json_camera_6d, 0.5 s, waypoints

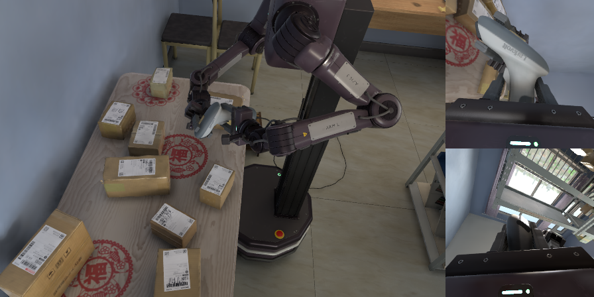R -63 -57 1156, 10 60 -80, 82 40 41, 37. L 5 -108 1164, -53 -41 74, 4 -89 -46, 55. Base. Camera 1865, 6 -66 -75
{"right": {"position": [-0.063, -0.057, 1.156], "rotation": [-0.562, 0.695, 0.448, 0.821, 0.401, 0.407], "gripper": 0.037}, "left": {"position": [0.005, -0.108, 1.164], "rotation": [-0.847, 0.209, -0.488, 0.043, -0.889, -0.455], "gripper": 0.055}, "base": [0.000, 0.000, 0.000]}

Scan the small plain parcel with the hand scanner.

{"right": {"position": [-0.062, -0.059, 1.157], "rotation": [-0.560, 0.696, 0.449, 0.822, 0.400, 0.404], "gripper": 0.000}, "left": {"position": [0.006, -0.109, 1.165], "rotation": [-0.848, 0.215, -0.485, 0.035, -0.890, -0.456], "gripper": 0.051}, "base": [0.000, 0.010, 0.003]}
